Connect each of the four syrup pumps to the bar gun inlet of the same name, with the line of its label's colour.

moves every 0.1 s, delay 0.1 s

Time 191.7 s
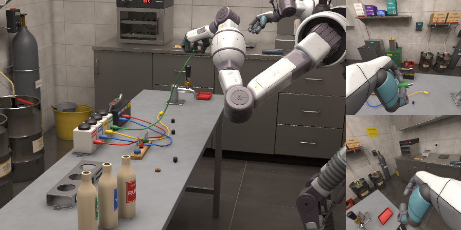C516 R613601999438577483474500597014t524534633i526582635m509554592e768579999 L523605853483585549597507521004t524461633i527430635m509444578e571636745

L476501453497487502500t502488495e517488467
L475504459497486503500
L483505476498491502500t502486494i502512494
L493502492t503484492i503514492
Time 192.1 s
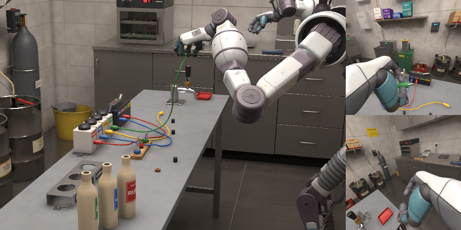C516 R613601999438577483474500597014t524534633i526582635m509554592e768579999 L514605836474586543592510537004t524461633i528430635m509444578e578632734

Lt503485493i502513493
Lt502489495i500510495m500500499
Li498508496
Lm500500501
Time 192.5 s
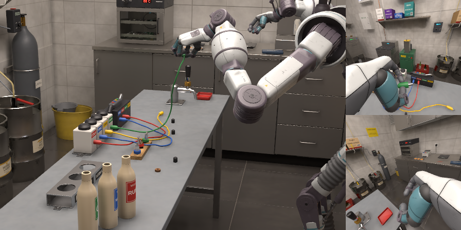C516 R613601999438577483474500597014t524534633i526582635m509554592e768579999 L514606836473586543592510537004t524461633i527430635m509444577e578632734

Lm500500501
hold
hold
hold
